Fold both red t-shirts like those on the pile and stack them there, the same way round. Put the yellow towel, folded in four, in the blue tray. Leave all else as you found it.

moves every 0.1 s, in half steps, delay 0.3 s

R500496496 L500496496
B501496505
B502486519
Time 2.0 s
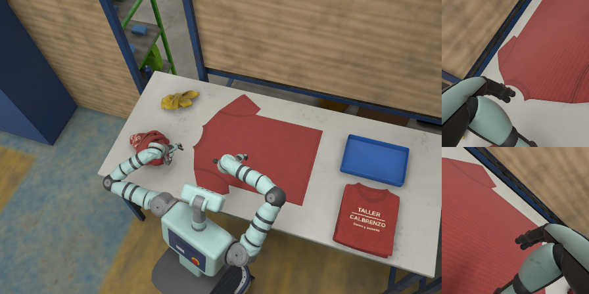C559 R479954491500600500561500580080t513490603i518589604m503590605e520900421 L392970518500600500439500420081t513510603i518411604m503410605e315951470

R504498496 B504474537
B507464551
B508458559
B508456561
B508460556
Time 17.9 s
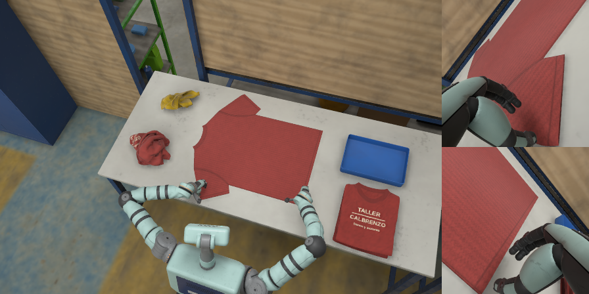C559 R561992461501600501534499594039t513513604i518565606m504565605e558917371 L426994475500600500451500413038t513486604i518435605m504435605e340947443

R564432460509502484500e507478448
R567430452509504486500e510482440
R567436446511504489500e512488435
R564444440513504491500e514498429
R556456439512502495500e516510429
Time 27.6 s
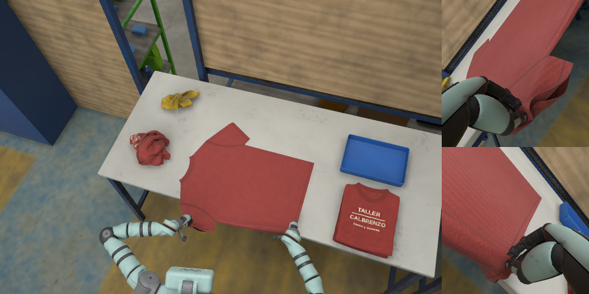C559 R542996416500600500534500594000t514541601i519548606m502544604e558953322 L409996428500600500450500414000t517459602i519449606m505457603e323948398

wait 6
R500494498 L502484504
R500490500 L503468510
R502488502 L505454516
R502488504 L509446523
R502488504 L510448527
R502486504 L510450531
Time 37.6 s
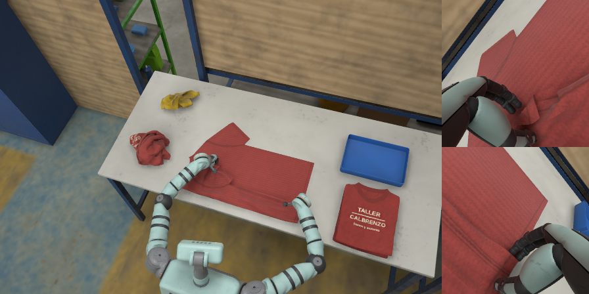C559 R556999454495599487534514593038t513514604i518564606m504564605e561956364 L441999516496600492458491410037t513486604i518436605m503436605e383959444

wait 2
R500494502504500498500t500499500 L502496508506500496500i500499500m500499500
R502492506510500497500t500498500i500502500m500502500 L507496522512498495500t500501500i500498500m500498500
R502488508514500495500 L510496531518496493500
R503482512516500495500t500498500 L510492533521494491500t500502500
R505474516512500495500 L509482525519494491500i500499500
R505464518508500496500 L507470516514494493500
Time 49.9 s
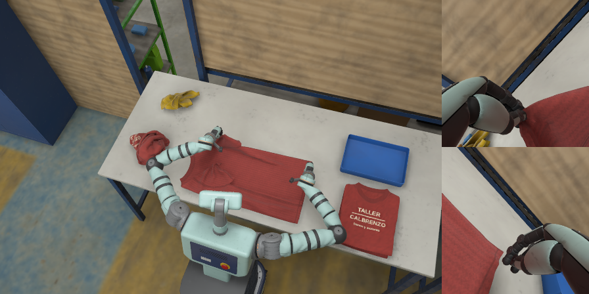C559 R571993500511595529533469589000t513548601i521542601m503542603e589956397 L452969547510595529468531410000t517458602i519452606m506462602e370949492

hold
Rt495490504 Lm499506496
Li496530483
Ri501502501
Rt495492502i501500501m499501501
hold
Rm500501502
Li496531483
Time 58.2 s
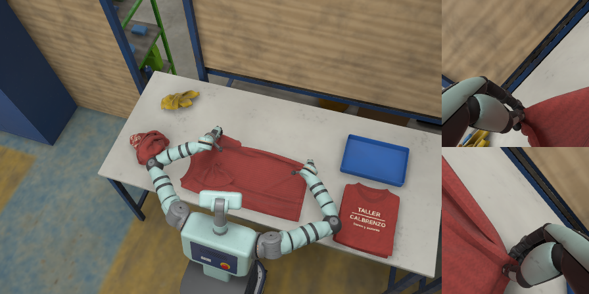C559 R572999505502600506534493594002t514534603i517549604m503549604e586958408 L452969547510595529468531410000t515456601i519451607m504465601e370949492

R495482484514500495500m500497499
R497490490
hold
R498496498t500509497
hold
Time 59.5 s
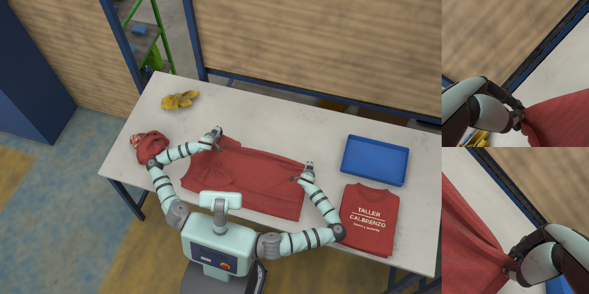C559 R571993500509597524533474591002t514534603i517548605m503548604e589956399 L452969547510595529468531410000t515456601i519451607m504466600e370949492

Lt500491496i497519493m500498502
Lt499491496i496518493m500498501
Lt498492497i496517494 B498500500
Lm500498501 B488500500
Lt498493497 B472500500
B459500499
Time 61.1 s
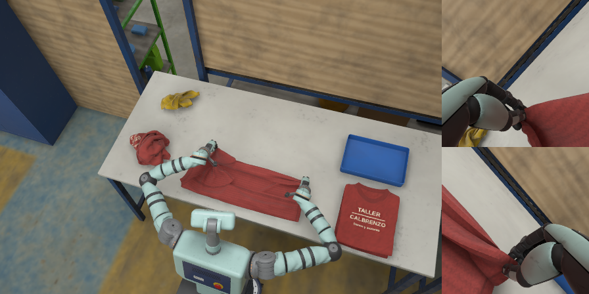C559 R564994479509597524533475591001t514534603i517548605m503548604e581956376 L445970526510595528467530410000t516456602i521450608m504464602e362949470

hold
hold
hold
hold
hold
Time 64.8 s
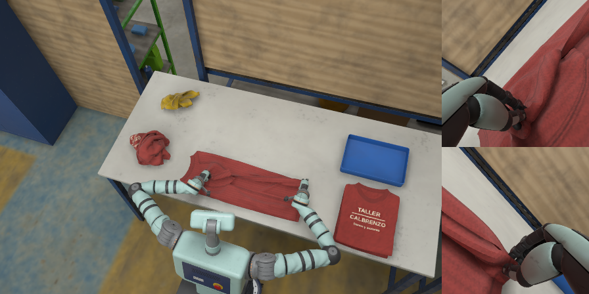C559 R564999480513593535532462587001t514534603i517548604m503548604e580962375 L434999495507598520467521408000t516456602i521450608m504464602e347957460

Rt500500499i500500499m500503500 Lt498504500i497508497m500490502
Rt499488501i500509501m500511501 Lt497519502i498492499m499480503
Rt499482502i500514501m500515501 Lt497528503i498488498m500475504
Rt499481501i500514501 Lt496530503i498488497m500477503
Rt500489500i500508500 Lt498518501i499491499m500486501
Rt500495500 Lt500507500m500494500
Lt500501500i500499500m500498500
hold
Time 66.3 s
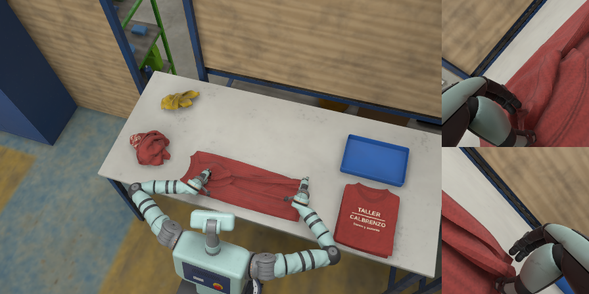C559 R564999480513593535532463587035t512515605i517563605m503563605e580962375 L434999494507598519466520408036t513485605i517437605m504437605e347957460

R484494461475500511500e504466496 L493488482482510507500t500502500m500498500
R484492457477500509500t500497500i500502500m500502500 L493482488486512505500t500502500i500498500m500498500
R483486453480500507500i500502500 L491468489490514503500t500502500i500498500m500498500
R483478451484500505500m500502500 L492454492496514502500t500502500i500498500m500498500
R482470461490498503500 L494452496500512500500
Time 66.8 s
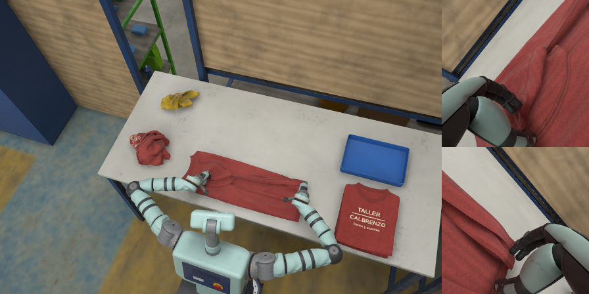C559 R560999470505599514534486593040t512513605i518566605m503566605e581954373 L432997489501600502457502410040t513487605i517435605m504434605e346951459

R484466471492494504500 L494456500500510500500
R483460479494494502500 L496460504500508500500
R483452483496494502500 L496460508500506500500
R487444487496492502500 L494464508500506500500
R487440489496492502500 L494466508500506500500
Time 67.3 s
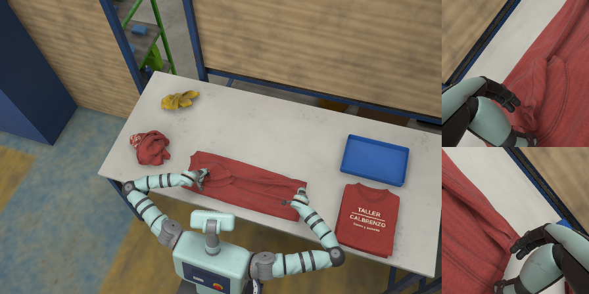C559 R556993460501600504532496595043t512511605i518567605m503568605e582947369 L430986489500600500448500415043t512488605i517433605m504432605e344945457

R490448493 L496472508500504500500
R494460498498498500500 L498482506500504500500
R498478500498498500500
L500496500
hold
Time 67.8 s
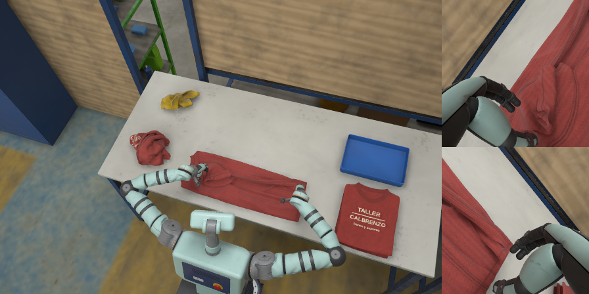C559 R552979457500600501527499596043t512511605i518567605m503568605e581941368 L429978491500600500443500418043t512489605i517433605m504432605e343941455

hold
B500500499
B502498491
B507493476
B512489459
R508502500500500502500 B515485446
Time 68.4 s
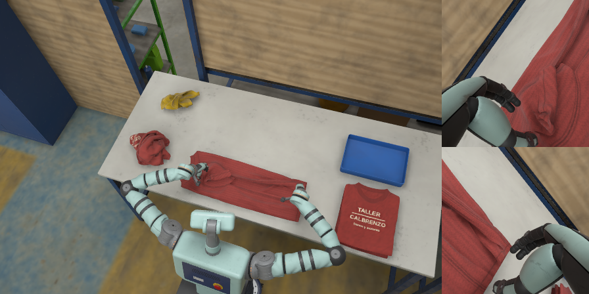C559 R552978458500600500526500597043t512511605i518567605m503568605e581940369 L429978492500600500443500418043t512489605i517433605m504432605e343941456

B517483438
B518482436
B517483439
B514486447
B511489459
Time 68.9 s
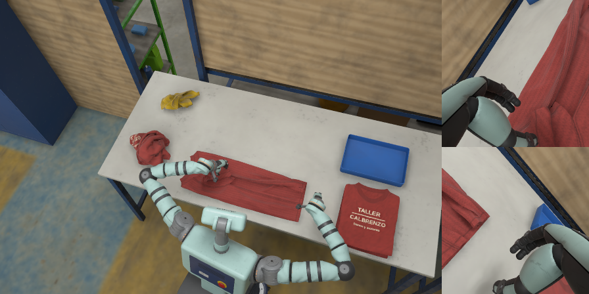C559 R579978440500600500544500590043t512511605i518567605m503568605e591940343 L465978496500600500428500430043t512489605i517433605m504432605e378941479

B507493474
hold
hold
hold
hold
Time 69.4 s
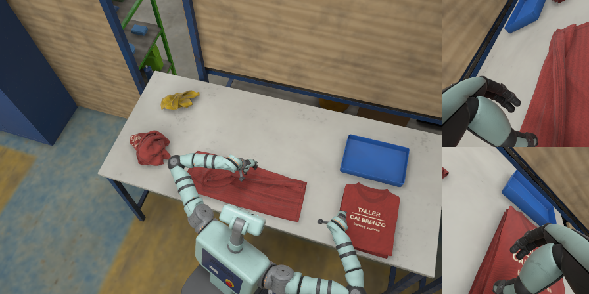C559 R599978420500600500557500582043t512511605i518567605m503568605e595940327 L495978494499600500418499442043t512489605i517433605m504432605e401941489

hold
hold
hold
hold
R488496501500492500500 L510496499500504500500
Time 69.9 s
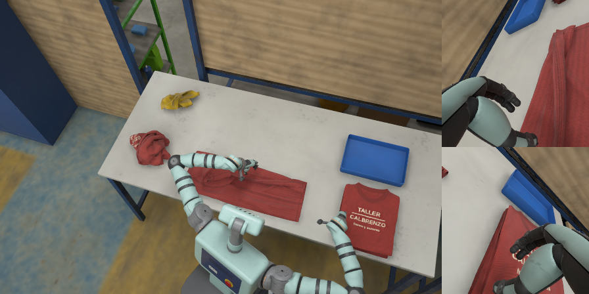C559 R598977420500600500557500582043t512511605i518567605m503568605e595940327 L493978494500600500418500442043t512489605i517433605m504432605e400941489

R478498505500482500500 L526498500500508500500
R469500508500474500500 L542500500500512500500
R463498510500468500500i500501500 L550498499500516500500t500501500i500499500
R459498510500466500500 L552498497500518498500
R457500510500466500500 L552500497502518498500
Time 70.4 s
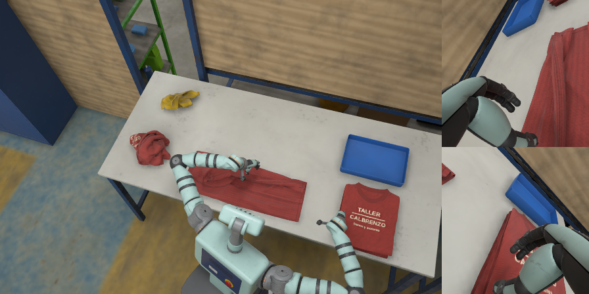C559 R596978421500600500552500586043t512511605i518567605m503568605e595940327 L496978494500600500417500445043t512489605i517433605m504432605e403942491

R459500512500466500500 L550498497502518500500
R461500512500466502500 L550500497500518500500
R463500512502464502500 L550502495500516498500
R463500510502464500500t500499500 L550502495500516498500
R463502510500466500500 L548500495500518498500
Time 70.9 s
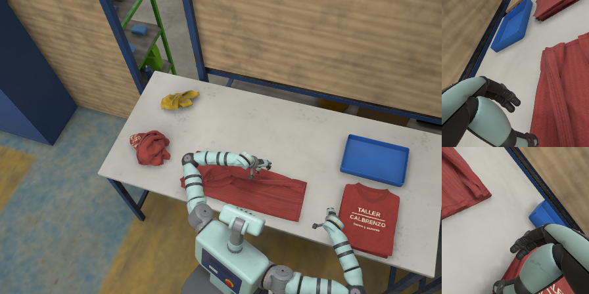C559 R585978424501600500522500598044t512511605i518568605m503568605e596943330 L511978494499600500409499459044t512489605i517432605m504432605e418948495

R463502510500466500500 L547502493502518498500
R463502512500466500500 L547504493502516500500
R465504512500466502500m500501500 L547502493500516500500m500499500
R465504510500466502500 L547502491500518498500
R465504510500466500500 L547504491500518498500
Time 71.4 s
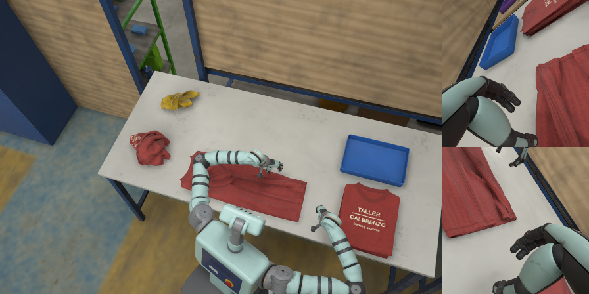C559 R574979428501600500485500599044t512511605i518568605m503568605e597948336 L527980493500600500403500477044t512489605i517432605m504432605e435954497

R465504512500466500500 L545506491500516498500
R467506512500466500500 L543506488502516498500
R467508510500466500500 L543506488502518500500
R469508510500466500500 L543508488500520500500
R469514512500464500500 L543514486500522498500
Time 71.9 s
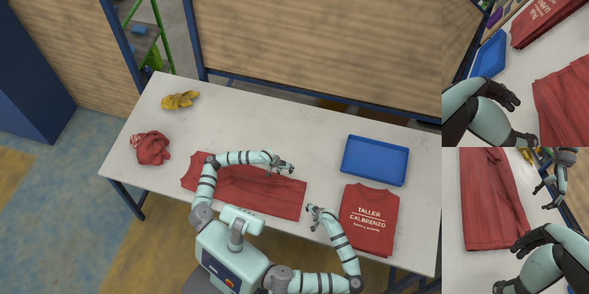C559 R566981431500600500456500590045t512511605i518568605m503568605e598952343 L539982491500600499400500492045t512489605i517432605m504432605e445956495

R469520512500466500500 L541518486500522498500
R469526510500466500500 L541524486500522498500
R471530510500466500500 L541530484502522498500
R471534510500466500500 L539534484502522500500
R473534510500468500500 L537534484500522500500
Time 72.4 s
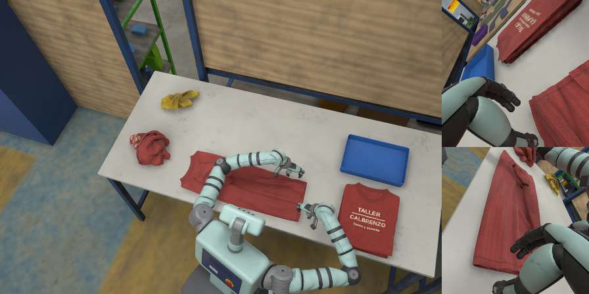C559 R557986435500600500427500568045t512511605i518568605m503568605e597959355 L553986488500600500401500514045t512489605i517432605m504432605e461961490

R479526509500474500500 L529526488500518498500
R484516505500482500500 L519516491500512498500
R490506501502490500500 L506506494
hold
R498498498
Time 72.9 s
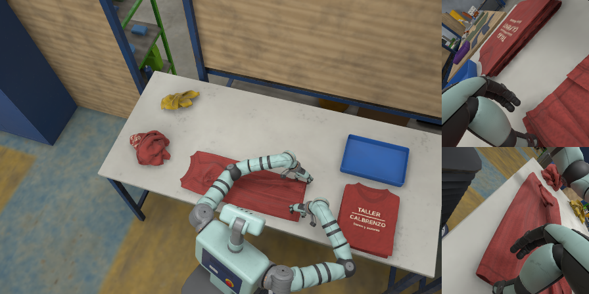C559 R551995438500600500411500546045t512511605i518568605m503568605e595965362 L563995484500600500405500532045t512489605i517432605m504432605e470964485

hold
hold
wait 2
R500498500
hold
hold
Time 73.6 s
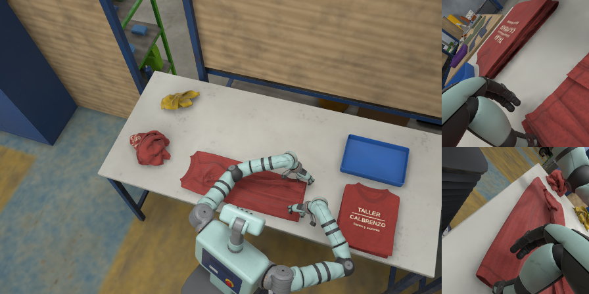C559 R550996438500600500409500542045t512511605i518568605m503568605e594967363 L564996484500600500406500534045t512489605i517432605m504432605e471965484

hold
R492504502 L494504498
R488512503 L490514495
R488518505 L490518495
R490522505 L492520498
R494520502 L494520498
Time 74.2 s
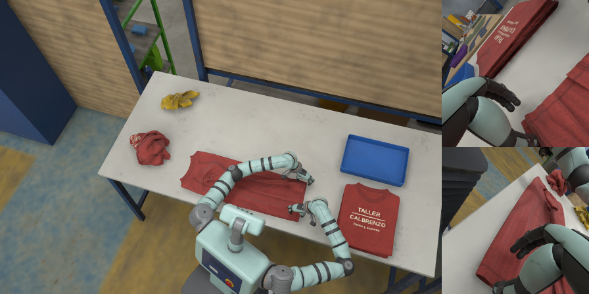C559 R550997439500600500409500542045t512511605i518568605m503568605e594967364 L564997484500600500406500534045t512489605i517432605m504432605e471965484

R496516500 L496516498
R498512498 L498512498
R498508498 L498510500
R498504500 L498506500
R498504500m501500500
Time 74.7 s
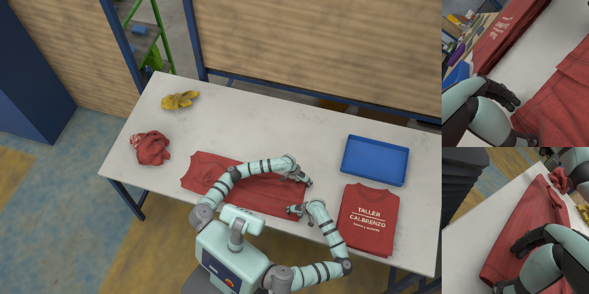C559 R548999440500600500409500542045t512511605i518568605m503568605e593971364 L562999483500600500406500534045t512489605i517432605m504432605e469969484

Rt501500500
hold
R498502498498500498500i500501500m501501501
hold
hold
hold
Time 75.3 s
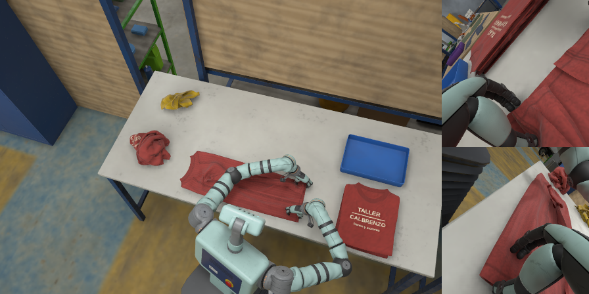C559 R548999440499600501409499542045t513510605i518568605m503568604e592972364 L562999483500600500406500534045t513490605i517432605m504432605e470970484

hold
R496502500t500502500i500499500m500500501 L494502500t500498500i500501500m500501500
R494502502t500508499i500495500m500498500 L492502502t500493500i500504500m500502500
R492502502t501513498i500492499m500497500 L492500502t500496500m500505500
R492502502t501515498i500491499m500496500 L492502502t500496500m500502500
R494502502t501512498i500491499m500496500 L492502502t501491498i500506499m500504499
R494502502t500509499i500492499m500496500 L492502502500500500500t501486498i500509499m500505499
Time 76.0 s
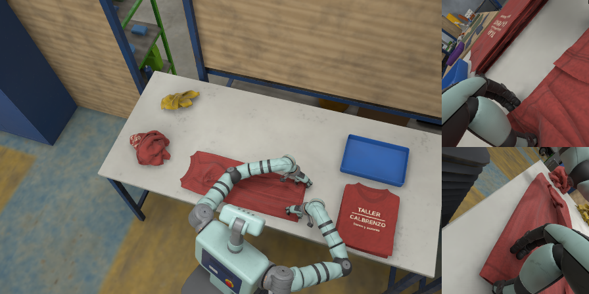C559 R547999440500600501409500542041t513512604i517566605m503566604e592972365 L562999483500600500406500534042t512488604i517433605m504432605e469970484

R494502500t500506499i500493499m500496500 L492502502t501487498i500509499
R494500500t500505499i500494499m500496500 L492500502t501489498m500504499
R494500502t500505499i500494499m500497500 L494500502t501491498i500505499m500505499
R494500502m500497500 L494500500i500505499
R494500500t500504500i500496500m500498501 L492500500t500494499m500504500
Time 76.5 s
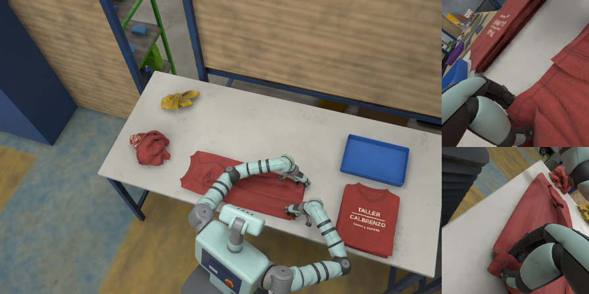C559 R546999441500600500409500542016t514528602i517556604m503559603e592972366 L560999484500600500406500534024t513477603i517443604m504439604e467970485

R494500500t500504499m500498501 L492498500i500504499m500503500
Ri500497500m500498501 L496498500t501495499m500503500
Rt500505498i500496499m500497500 Li500504500m500503500
Lt501496499i500504500m500503500
Ri500496499
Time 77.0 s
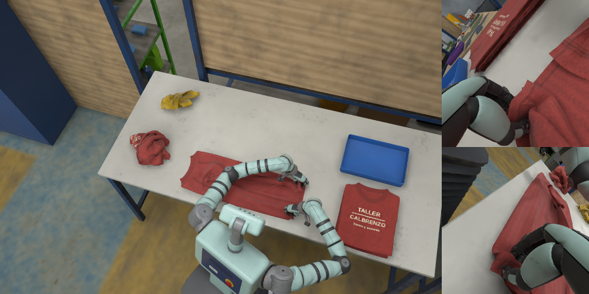C559 R544999441500600500409500542007t513532602i518550604m503554603e592972367 L559999485500600500406500534011t513469602i517448603m504444604e466971485

Rt501504499 Lt500495499i500504499m500503500
Lt500494499i500505499
Rt501505499m500498500
Ri500496499 Lt501493498i500505499m500503499
Li499506498m500504499
Rt501505499i499495499
Rt501506498m500498500 Lt500493498
hold
Ri500495498m500498500
R500500500m500498500 Lt501492498m500503499
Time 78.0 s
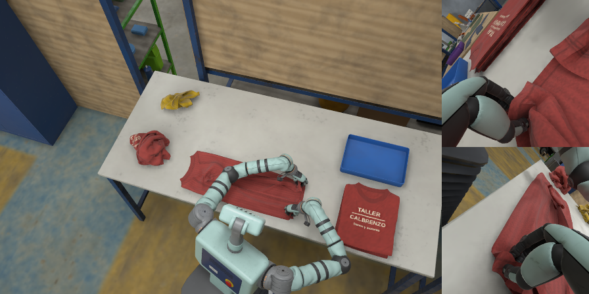C559 R544999441500600500409500542003t513534602i517548604m503551603e592972367 L558999485500600500406500534006t513468602i517450604m504448604e466971485

R498490500t501507498 L496490500i500506498
R496478500 L494476502
R490464499i500495499m500498500 L490462501i500507498m500503499
R484452501 L486452501t501492497m500503499
R480450503i500494498m500497499 L480450503
R476452505t501508497 L476452507m500503499
R472456506i499494498 L473454508
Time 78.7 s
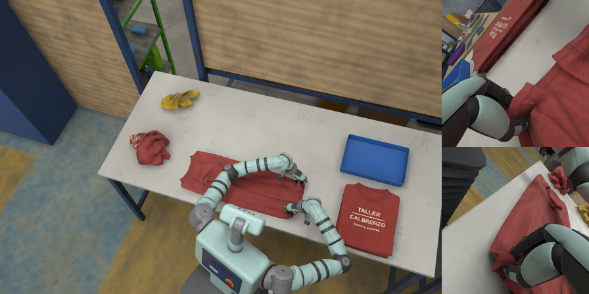C559 R543999442500600500409500542002t513534603i518547604m503550604e592968369 L557999485500600500406500534005t513467603i517450604m503449604e464967487

R467458508 L471456510
R469466508 L473466510i500508498
R478474505 L478476507
R486486501m500497499 L488486501t501491497
Lm500503499
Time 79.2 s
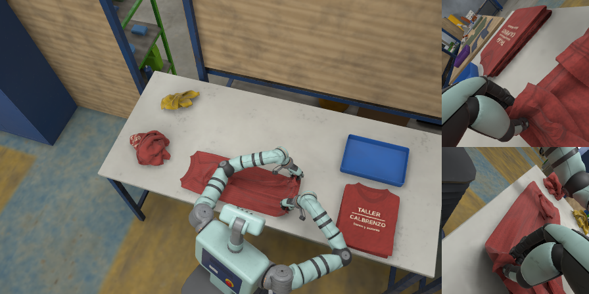C559 R537988443500600500409500542001t513534603i517547604m503549604e592962374 L551988487500600500406500534005t513467603i517450605m503450604e460962490

hold
L498498498
Lm500504499
Li500508497
hold
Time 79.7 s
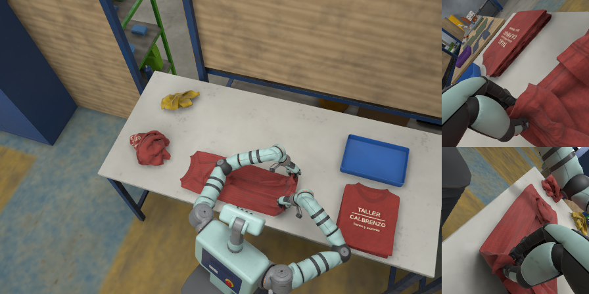C559 R534985444500600500409500542001t513534603i517547604m503549604e591960377 L549985488500600500406500534005t514468603i518451605m503450604e458961491

Lt501490497
hold
hold
Lt500489496i499508497
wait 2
R490482501 L490482503500500498500
R478468503 L480468507500500496500
R464456504 L467454510498500494500
R453448507 L459446516496500494500
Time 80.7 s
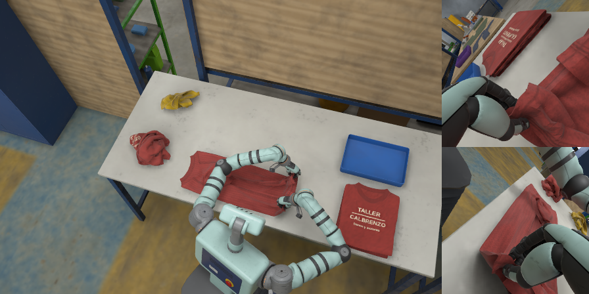C559 R533985444500600500409500542001t513534603i517547604m503549604e591960376 L548985489500600500406500534004t513468604i518451605m503451605e458961491

R449446509 L453446517496500494500
R449450511 L451450517498500494500
R447454511 L451454517498500494500
R447456513t501509497 L449456517496500494500
R445460515 L447460517496502494500
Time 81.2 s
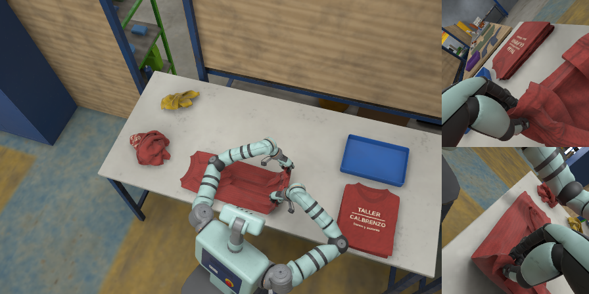C559 R522973447501600500409501542001t513534603i517547604m503549604e588951384 L539972493506600498406506533004t513468604i518451605m503451605e449957494

R443464515i500494498 L443464519496502494500
R441466517 L439466518496500492500
R441468517 L441468519498500492500
R451476513 L451476515498500496500
R467484508 L467484510498500498500
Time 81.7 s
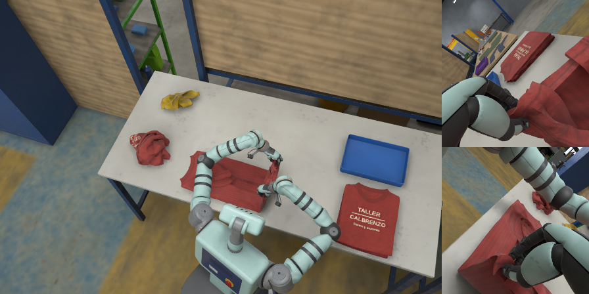C559 R507962452501600500409501542001t513534603i517547605m503549604e580942395 L524962498513599496407513534004t514468604i518451605m503451605e435953497

R486492501 L486490503
R498496498 L496496498
hold
hold
hold
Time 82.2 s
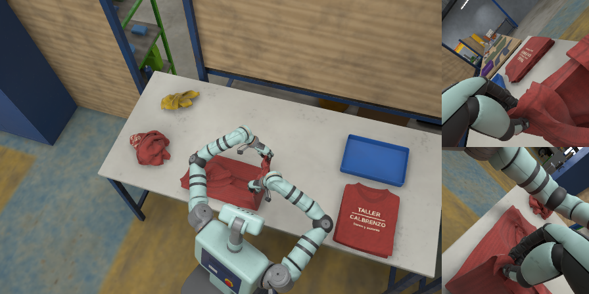C559 R498958455501600500409501542001t513534603i517547605m503549604e572937402 L514958502516598494407517534004t514468604i518451605m503451605e425952496

hold
R500496494 L502496496
hold
hold
hold
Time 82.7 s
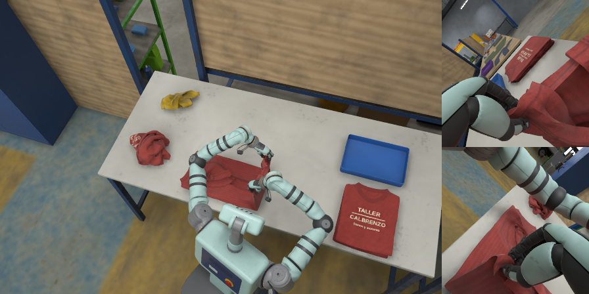C559 R498958455500600500409500542001t513534603i517547605m503549604e572937402 L514958502516599494407517534004t514468604i518451605m503451605e425952496

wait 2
B499504500
B495513500
B491524500
B488534500
B484544499
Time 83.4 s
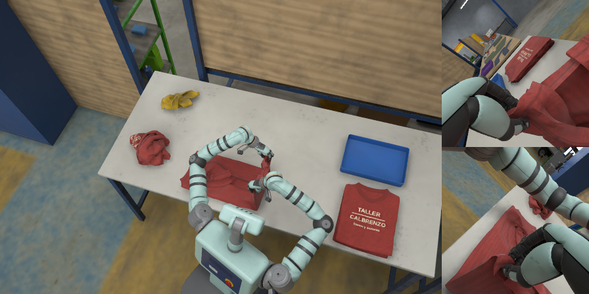C559 R498958455500600500409500542001t513534603i517547605m503549604e571937403 L514958502516599494407517534004t514468604i518451605m503451605e425952497

B481551499
B480556500
B479559500
B478559500
B479557500
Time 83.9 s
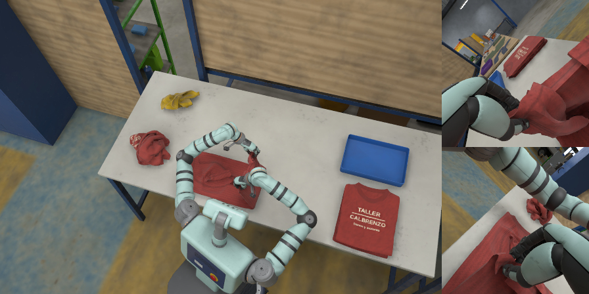C559 R477958462500600500409500542001t513534603i517547605m503549604e551937410 L494958509516599494407517534004t514468604i518451605m503451605e404952504

B481553500
B483547499
L506498496 B486539499
B490530500
B493519500
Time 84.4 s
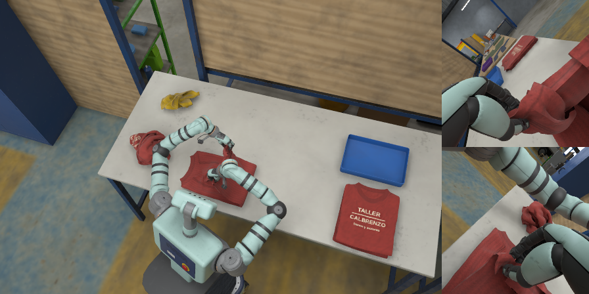C559 R445958474501600500409501542001t513534603i517547605m503549604e519937421 L462958521516598494408517534004t514468604i518451605m503451605e373952516

hold
hold
hold
hold
hold
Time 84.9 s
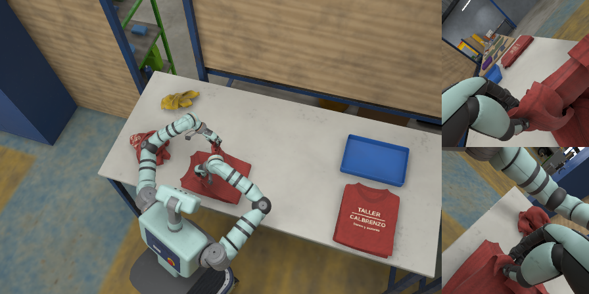C559 R431958479501600500409501542001t513534603i517547605m503549604e506937425 L448958526517598494408518534004t514468604i518451605m503451605e360952521

hold
hold
hold
hold
hold
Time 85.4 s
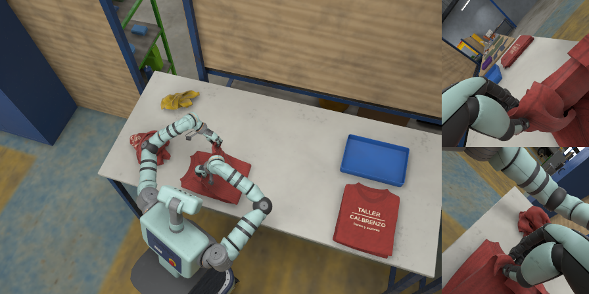C559 R431958479501600500409501542001t513534603i517547605m503549604e506937426 L448958526516598494408517534004t514468604i518451605m503451605e359952521

hold
R488506501 L486506501500500498500
R476516505 L476516505
R465526508 L465526510498500496500
R457534510 L457534514496500494500
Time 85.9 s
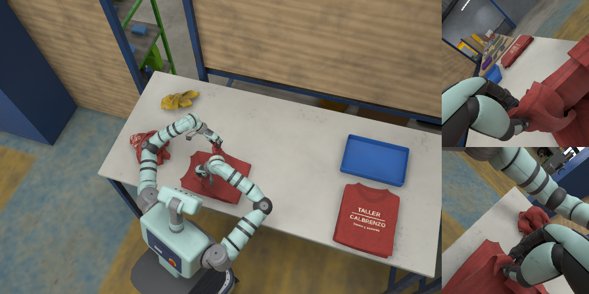C559 R431958479500600500409500542001t513534603i517547605m503549604e505937426 L448958525516598494408517534004t514468604i518451605m503451605e358953520

R457538512 L455538513498500494500
R459538512 L457540514498500494500
R461542510 L461542512498500494500
R463544508 L463542510498498494500
R465544508500500498500 L465544510498500496500
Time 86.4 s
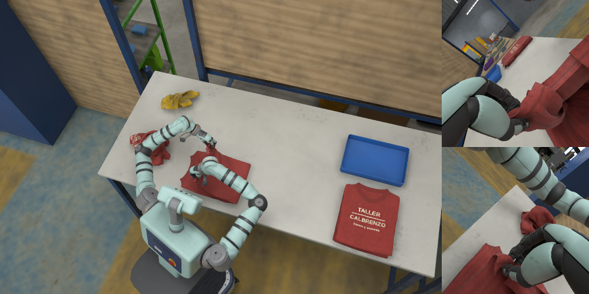C559 R421967482501600500409501542001t513534603i517547605m503549604e498942433 L438968529521597493409523534004t514468604i518451605m503451605e345960517

R465544508498500496500 L465546510496500496500
R468546506498500494500 L467548510496500494500
R470548506498500494500 L469550508498500494500
R470552504498500496500 L472550506498500496500
R472550504498500496500 L474548506498500496500
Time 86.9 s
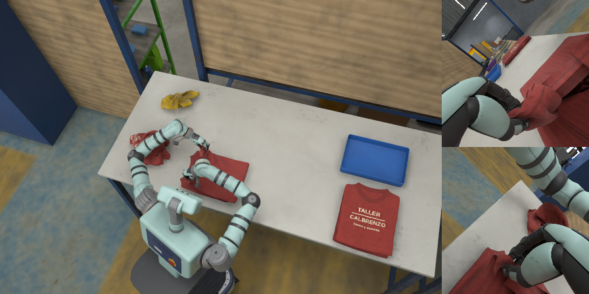C559 R411981486503600498409503542001t513534603i517547605m503549604e490948438 L428981533527596490410529532004t514468604i518451605m503451605e335968512

R480538503500500496500 L480540505500500496500
R488526499500500496500 L488528503500500498500
R494512500 L494512500
L498500498500500500500
hold
